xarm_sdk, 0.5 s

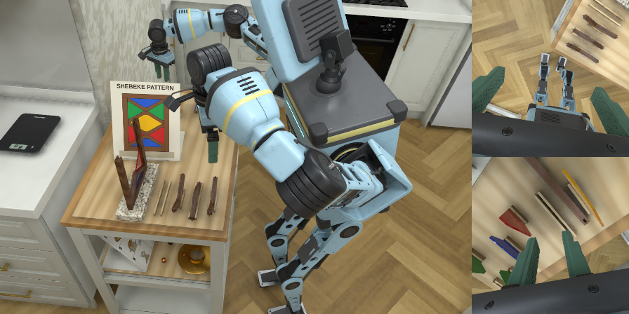R 502 -586 1044, 0 0 -100, 73 -68 0, 30. L 402 141 1324, 1 -1 -100, 0 -100 1, 110. Base. Camera 485 782 1919, -16 -69 -71, -98 19 4
right.set_servo_cartesian([501.8, -585.7, 1044.0, 180.0, 0.3, 47.0])
right.set_gripper_position(234)
left.set_servo_cartesian([401.7, 140.7, 1323.6, 179.7, -0.5, 0.1])
left.set_gripper_position(850)
base.move(0.0, 0.0, 0.0)

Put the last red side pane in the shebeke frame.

right.set_servo_cartesian([506.6, -603.7, 1016.7, 180.2, 0.3, 73.7])
left.set_servo_cartesian([401.7, 140.6, 1323.6, 179.7, -0.5, 0.1])
